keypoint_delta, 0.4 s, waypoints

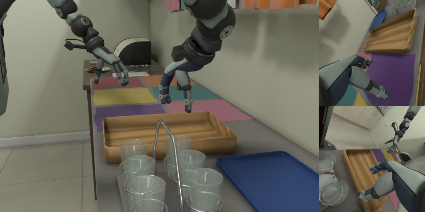R 38 189 636, 1 100 -1, -56 1 83, 66, tips 13 0 105, 20 78 105, 6 78 105, -8 33 55. L -163 216 971, 0 100 0, -95 0 31, 81, tips 13 10 103, 18 -89 104, 3 -89 105, -11 -90 102. Base. Camera 342, 0 29 96, 100 0 0

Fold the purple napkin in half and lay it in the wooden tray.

R497506580494499490506500508t500500500i500500500m500500500r500500500 L489507499526501540477500461 B500500500
